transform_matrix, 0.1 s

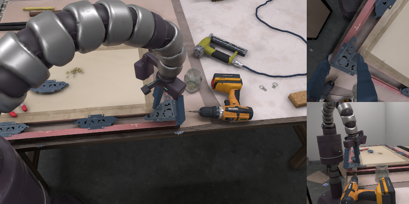R 620 -157 865, -1 15 -99, 1 99 15, 101. Camera 82 -525 1697, 51 37 -78, 62 -79 3
matrix: -1.000 0.014 -0.008 0.620 0.012 0.988 0.152 -0.157 0.010 0.152 -0.988 0.865; gripper: 0.101

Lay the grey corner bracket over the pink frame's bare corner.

matrix: -1.000 0.014 -0.005 0.619 0.013 0.989 0.151 -0.157 0.007 0.150 -0.989 0.853; gripper: 0.090
